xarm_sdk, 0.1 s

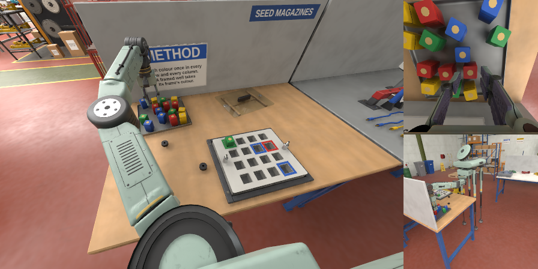R 899 108 91, 0 0 -100, -6 100 0, 41. Base. Camera 233 -17 498, 66 -14 -74, -21 -98 0
arm.set_servo_cartesian([898.7, 107.7, 91.1, 179.8, 0.1, -176.8])
arm.set_gripper_position(293)
base.move(0.0, 0.0, 0.0)

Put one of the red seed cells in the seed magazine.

arm.set_servo_cartesian([898.5, 106.7, 74.1, 179.8, 0.1, -176.7])
base.move(0.0, 0.1, 0.0)
